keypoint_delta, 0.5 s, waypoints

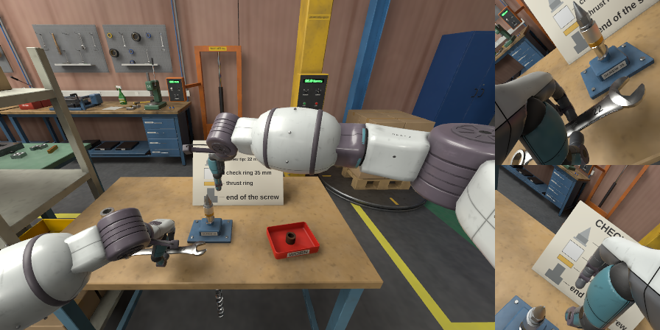R -105 374 590, -5 100 6, -17 -6 98, 20, tips 21 30 153, 22 87 155, 9 54 93. L -256 539 419, -5 100 2, 6 2 -100, 7, tips 25 -39 133, 26 -77 135, 9 -55 79. Base. Camera 591, 0 47 88, 100 0 0

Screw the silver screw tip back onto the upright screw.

R543490527508501516462493503t500500500i500500500m500500500 L500500500500499505500500492t501491496i502510496m500500500 B500500500
